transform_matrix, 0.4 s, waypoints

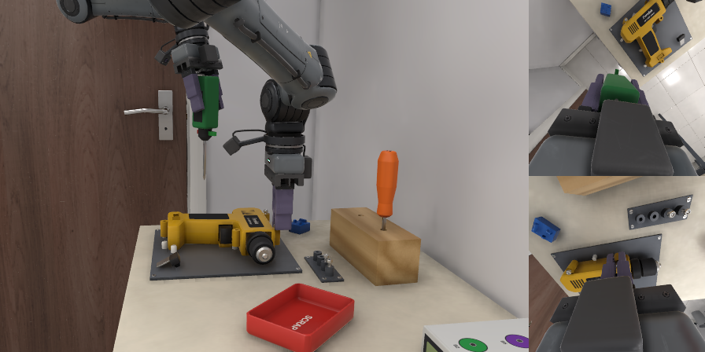R 310 -65 54, 0 1 -100, 0 -100 -1, 8. L 197 172 240, 20 -26 -95, -76 -65 1, 46. Base. Camera 126 -878 297, 18 96 -19, 98 -18 2
right matrix: 1.000 0.001 0.001 0.310 0.001 -1.000 0.006 -0.065 0.001 -0.006 -1.000 0.054; gripper: 0.008
left matrix: 0.614 -0.763 0.202 0.197 -0.719 -0.646 -0.256 0.172 0.326 0.012 -0.945 0.240; gripper: 0.046
base: 0.000 0.000 0.000

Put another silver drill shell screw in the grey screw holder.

right matrix: 1.000 0.027 -0.001 0.311 0.027 -1.000 -0.001 -0.066 -0.001 0.001 -1.000 0.089; gripper: 0.000
left matrix: 0.612 -0.764 0.204 0.197 -0.719 -0.645 -0.258 0.172 0.328 0.011 -0.945 0.241; gripper: 0.037
